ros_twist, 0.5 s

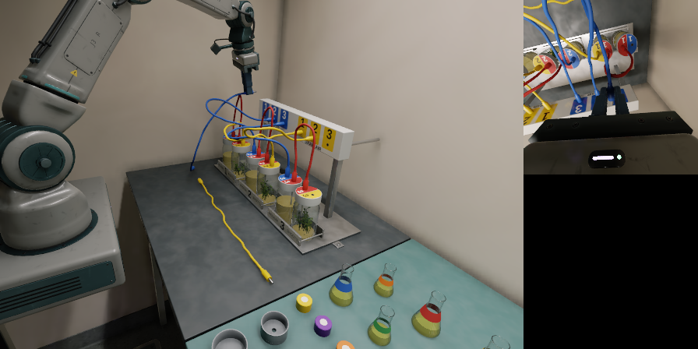R 639 263 332, 21 8 -97, 11 99 10, 12. Base. Camera 166 -609 495, 48 76 -43, 86 -51 6

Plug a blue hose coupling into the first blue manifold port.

twist: {linear: {x: 0.065, y: 0.028, z: -0.144}, angular: {x: 0.09, y: 0.23, z: 0.19}}
gripper: {position: 0.000}
cmd_vel: {linear: {x: 0.000, y: 0.000}, angular: {z: 0.000}}
